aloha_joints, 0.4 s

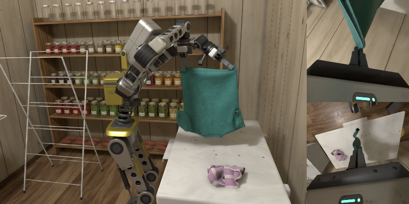R joints 144 39 -102 94 -46 109 63, 350 -175 1286, 0 0 -100, 9 100 0, 2. L joints 126 -11 -103 50 -81 51 -123, 587 -180 1291, 70 -42 -58, 33 91 -26, 2. Torso joints 438. Base. Camera 388 -1528 1535, -14 94 -30, 99 13 -4
[2.199, -0.197, -1.804, 0.870, -1.405, 0.895, -2.154, 0.02, 2.516, 0.680, -1.784, 1.642, -0.805, 1.902, 1.105, 0.02, 0.438, 0.000, 0.000, 0.000]

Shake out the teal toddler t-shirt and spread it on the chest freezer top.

[2.198, -0.194, -1.804, 0.872, -1.406, 0.892, -2.156, 0.01, 2.515, 0.675, -1.785, 1.639, -0.806, 1.901, 1.107, 0.00, 0.438, 0.000, 0.000, 0.000]
